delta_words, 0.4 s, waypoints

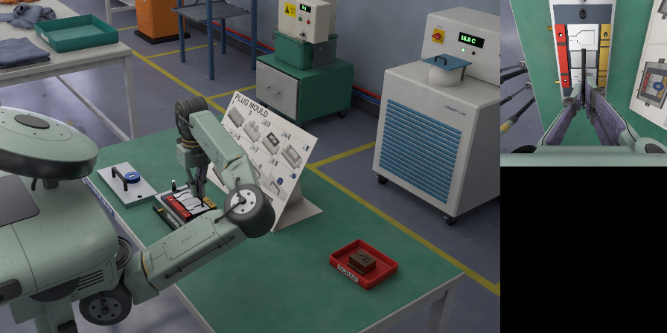R -149 849 1329, 1 100 1, 84 -1 55, 5. Base. Camera 984, 0 50 86, 100 0 0

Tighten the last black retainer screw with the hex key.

R right 6 down 12 near 6 cw 2 close 5 B500500500
